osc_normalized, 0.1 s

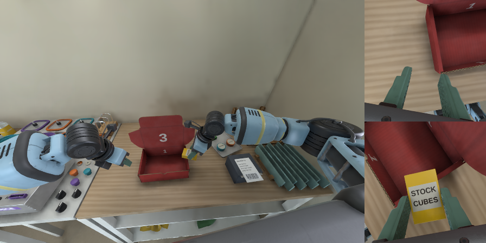R 459 -131 981, 17 33 -93, 90 -44 0, 45. L 435 160 1021, 30 -16 -94, -47 -88 0, 40. Base. Camera 106 -17 1450, 78 -15 -61, -19 -98 0

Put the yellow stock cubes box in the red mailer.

[0.010, 0.171, -0.002, 0.000, -0.004, 0.090, 0.23, 0.000, 0.000, 0.000, 0.000, 0.000, 0.000, 0.28, 0.000, 0.000, 0.000]
